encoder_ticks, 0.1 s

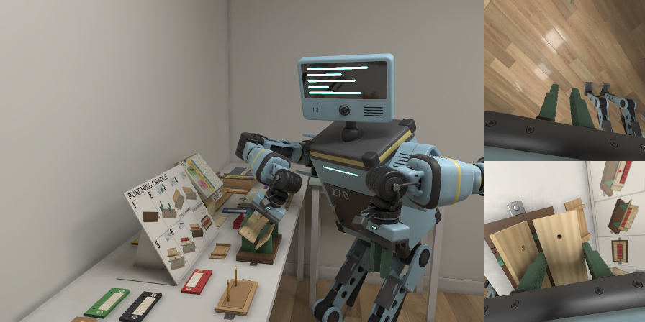R joints 132 5 -104 95 76 -99 43, 528 -40 85, 40 -40 -83, 58 -59 56, 57. L joints -22 113 54 95 105 -90 14, 490 451 139, 0 0 -100, -17 -99 1, 20. Torso joints 378. Base. Camera 1199 1001 562, -51 -84 -19, -85 52 -1
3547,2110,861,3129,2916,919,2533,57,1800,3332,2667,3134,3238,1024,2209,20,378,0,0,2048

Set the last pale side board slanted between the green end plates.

3541,2112,857,3128,2910,923,2533,72,1800,3333,2667,3134,3238,1024,2209,20,378,0,0,2048
